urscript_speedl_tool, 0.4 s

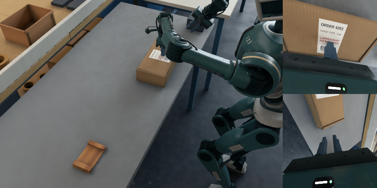R 258 872 1334, -54 81 23, -75 -58 32, 20. L 109 955 1226, 0 100 0, 40 0 92, 0. Base. Camera 1046, -1 72 70, 100 1 0

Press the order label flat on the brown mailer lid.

speedl(in_tool([0.000, 0.000, 0.000, 0.00, 0.00, 0.00]), a=5) # right
rq_move(209) # right
speedl(in_tool([-0.054, 0.001, 0.027, 0.00, 0.00, 0.00]), a=5) # left
rq_move(255) # left
set_base([0.000, 0.000, 0.000])
